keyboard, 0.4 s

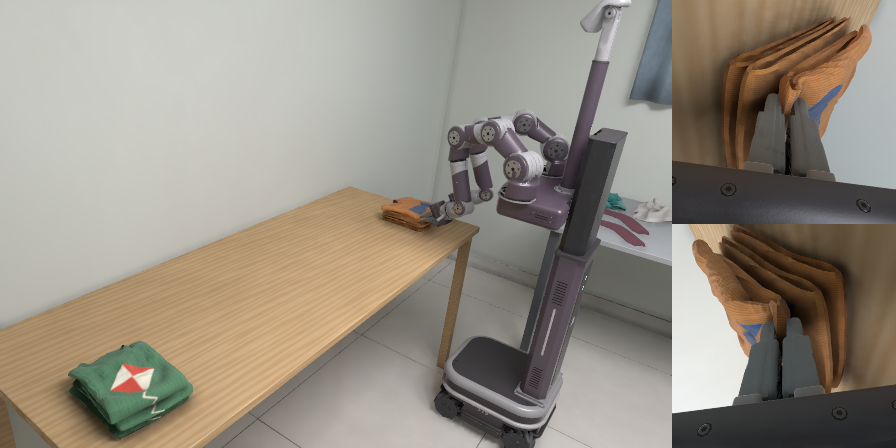R 511 852 2133, -81 52 26, 44 84 -33, 7. L 438 854 2037, -51 53 67, -44 -84 33, 8. Base. Camera 920, 3 41 91, 100 -7 0

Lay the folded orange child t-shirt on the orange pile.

R> r1 z7 L> a1 r1 w1 z7
